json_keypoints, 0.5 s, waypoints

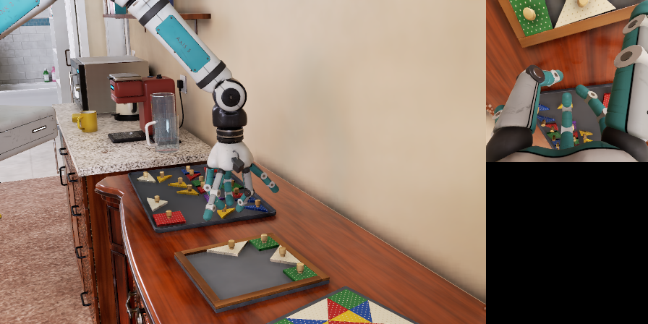R 606 185 73, 0 -1 -100, -86 51 -1, 31, tips 0 -24 147, 110 -36 132, 14 19 147, -14 19 147, -113 -37 129. Camera 875 -911 499, -21 94 -28, 98 21 -1
{"arm": {"points": [605.9, 185.4, 192.6, 628.0, 171.7, 72.7, 584.4, 197.5, 72.4], "thumb": [0.0, -23.6, 146.7], "index": [109.8, -35.9, 132.0], "middle": [13.6, 18.6, 146.8], "ring": [-13.8, 18.8, 146.7], "little": [-112.7, -36.6, 129.1]}}

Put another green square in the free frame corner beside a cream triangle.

{"arm": {"points": [562.4, 372.1, 192.6, 580.4, 354.0, 72.6, 544.1, 390.0, 72.7], "thumb": [0.0, -23.3, 146.7], "index": [113.9, -36.6, 127.9], "middle": [14.2, 18.7, 146.9], "ring": [-14.1, 19.1, 146.7], "little": [-112.1, -36.6, 129.7]}}
